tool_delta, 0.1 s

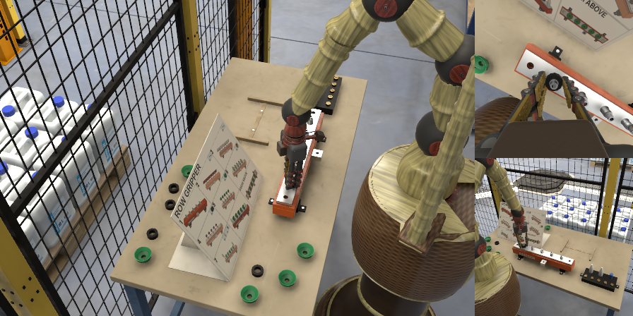R 140 1201 1060, -1 100 0, -29 0 96, 32. Base. Camera 2136, -2 72 69, 100 2 0

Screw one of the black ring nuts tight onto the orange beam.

R498500502500501556490
